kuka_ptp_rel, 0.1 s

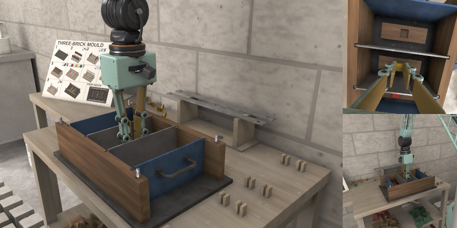R joints 1 34 125 -1 21 95, 637 -14 86, 0 0 -100, -99 10 0, 24. Torso joints 159. Base. Camera 164 -610 448, 68 65 -35, 69 -73 -2

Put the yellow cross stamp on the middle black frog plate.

PTP_REL {A1 0.00, A2 0.16, A3 0.00, A4 0.00, A5 -0.18, A6 0.01}
GRIP(15.0)
